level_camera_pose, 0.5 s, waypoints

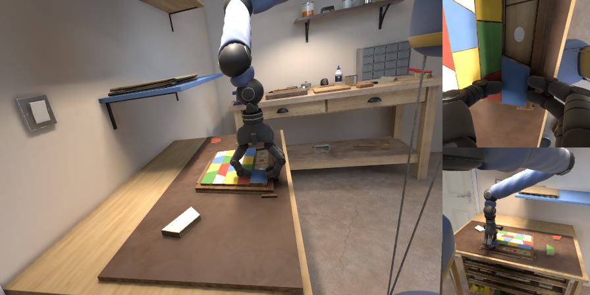R 68 343 671, 0 100 0, 98 0 -19, 43, tips 0 -36 159, 15 29 160, -15 29 160. Base. Camera 388, -5 32 94, 99 16 0
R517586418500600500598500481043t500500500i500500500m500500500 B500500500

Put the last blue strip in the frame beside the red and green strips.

R517587417499600500598501481028t500505498i500497499m500495499
